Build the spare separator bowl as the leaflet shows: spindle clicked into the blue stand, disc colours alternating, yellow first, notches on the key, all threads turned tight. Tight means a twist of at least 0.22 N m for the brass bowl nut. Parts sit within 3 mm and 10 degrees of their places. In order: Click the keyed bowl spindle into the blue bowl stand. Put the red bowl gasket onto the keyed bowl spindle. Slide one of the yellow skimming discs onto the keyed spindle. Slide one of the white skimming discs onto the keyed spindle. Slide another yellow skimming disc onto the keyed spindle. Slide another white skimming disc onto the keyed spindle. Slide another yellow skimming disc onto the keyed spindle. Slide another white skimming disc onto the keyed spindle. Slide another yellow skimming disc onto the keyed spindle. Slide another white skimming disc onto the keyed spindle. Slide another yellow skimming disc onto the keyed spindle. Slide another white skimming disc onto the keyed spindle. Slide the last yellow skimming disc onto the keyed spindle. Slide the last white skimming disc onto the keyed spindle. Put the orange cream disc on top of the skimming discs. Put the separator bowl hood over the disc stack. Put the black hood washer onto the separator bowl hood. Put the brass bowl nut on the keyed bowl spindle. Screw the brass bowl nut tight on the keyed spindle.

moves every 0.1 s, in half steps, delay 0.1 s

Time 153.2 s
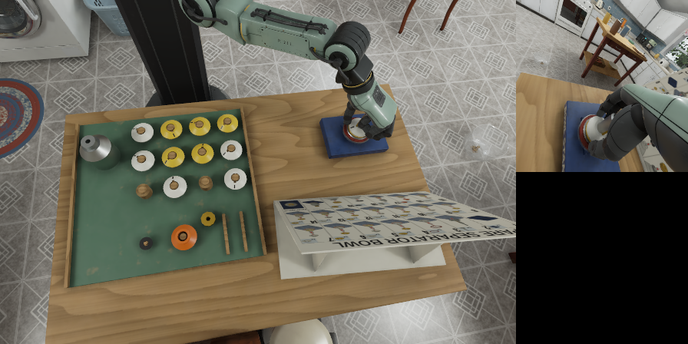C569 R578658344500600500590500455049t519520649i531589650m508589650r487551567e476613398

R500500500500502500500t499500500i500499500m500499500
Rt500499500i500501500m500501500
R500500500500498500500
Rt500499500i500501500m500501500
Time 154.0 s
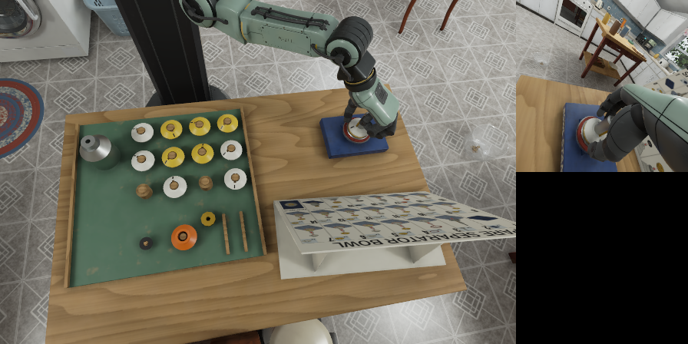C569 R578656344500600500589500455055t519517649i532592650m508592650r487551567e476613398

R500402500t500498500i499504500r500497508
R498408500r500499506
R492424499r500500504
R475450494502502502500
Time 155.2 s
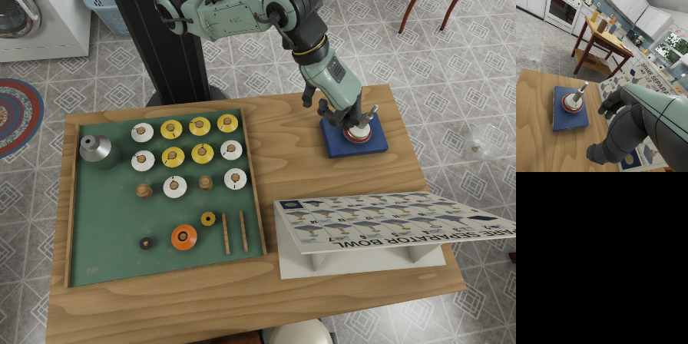C569 R545633338501600499586499449068t519513649i531599650m508599650r487548580e461620399

R396532481502508502500
R394532481500508502500
R395532483500506500500
R396532481500506500500
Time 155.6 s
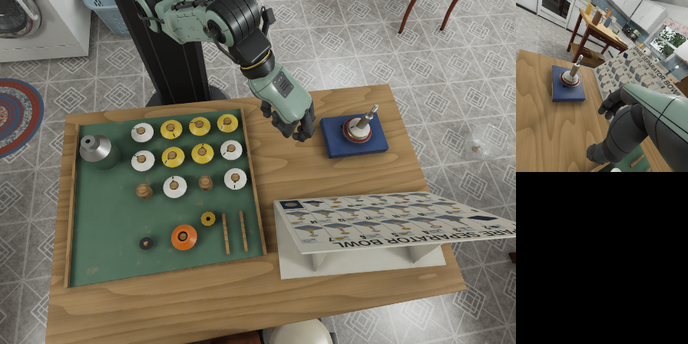C569 R519641334501600500583499444068t519513649i531599650m508599650r487548580e447626405

R396532481500508502500
R396532481502508502500
R396532481502508502500
R396532481500508502500
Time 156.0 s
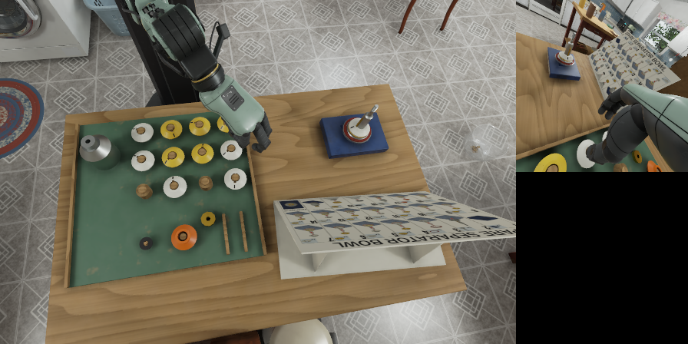C569 R496648330501600500580499439068t519513649i531599650m508599650r487548580e436628413

R396532481500506502500
R396532481500506502500
R396532481500508502500
R402530482500508502500
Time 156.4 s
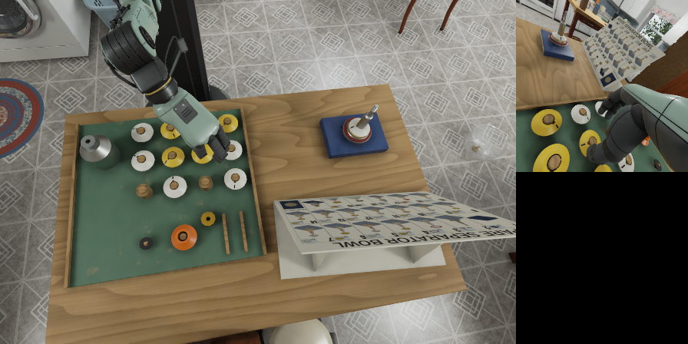C569 R476654327501600500577499436068t519513649i531599650m508599650r487548580e430629420

R411526484499506504500
R429520487499504504500
R451516490502504502500
R474510496
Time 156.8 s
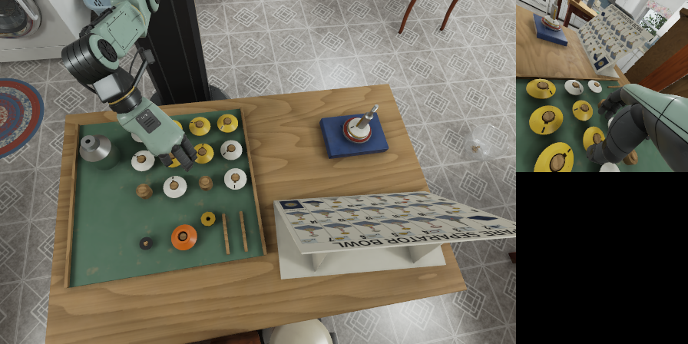C569 R455660323501600500574499432068t519513649i531599650m508599650r487548580e428630422

hold
hold
hold
hold
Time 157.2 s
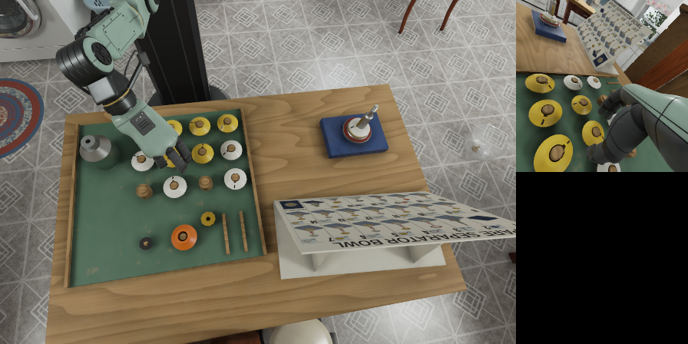C569 R453660323500600500573500432068t519513649i531599650m508599650r487548580e428630422

hold
R498514500
R498528500
R500532500
R500524500
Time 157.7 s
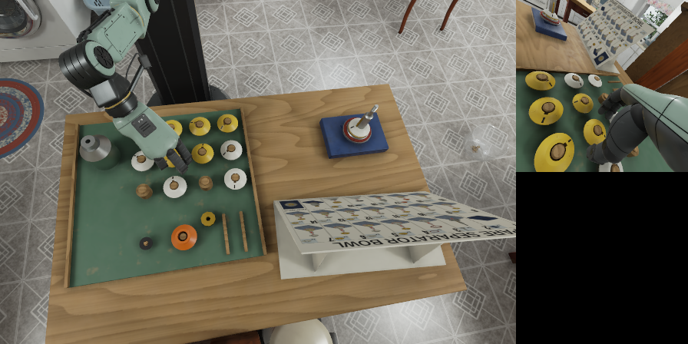C569 R453664323500600501573500432068t519513649i531599650m508599650r487548580e428630422

R500514502
R500504500
hold
hold
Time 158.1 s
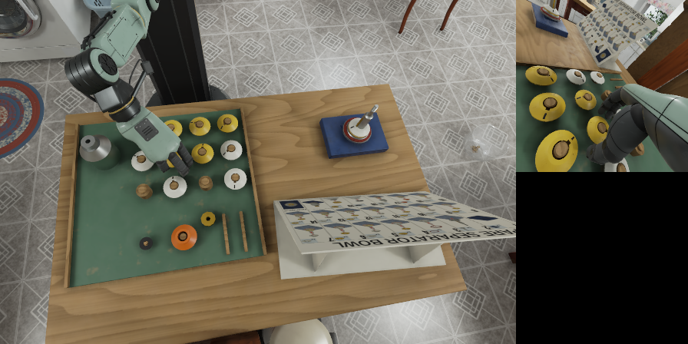C569 R453667323500600500573500432068t519513649i531599650m508599650r487548580e428630423

Rt500502500i500497500m500497500
Rt500506500i500493500m500493500
Rt500509500i500490500m500490500
Rt500510500i500495500m500495500
Rt500503500i500495500m500495500
Ri500498500m500499500
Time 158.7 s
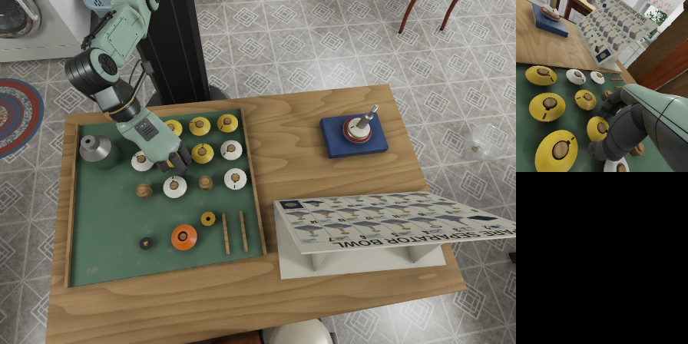C569 R453667323500600500573500432053t519520649i531591650m508591650r487548580e428630423

Rt501506499i500495500m500496499r500500498
Rt501514497i499494499m500494498r500500496
Rt501515497i499493499m500493498
Rt501517497i499491498m500491498r500500496
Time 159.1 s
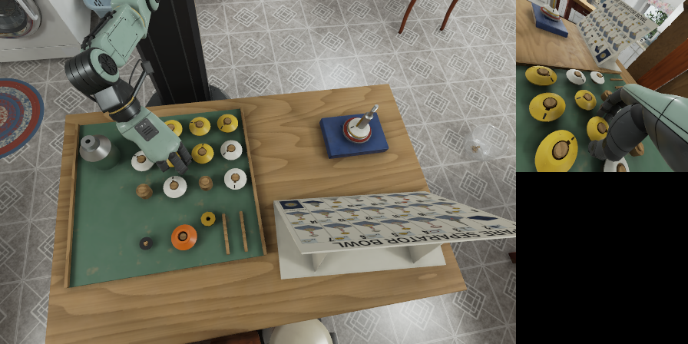C569 R453667323500600500573500432050t519521649i531590650m508590650r487548577e428630423

Rr500500497
Rt501516498r500500497
Rr500501497
R500498500
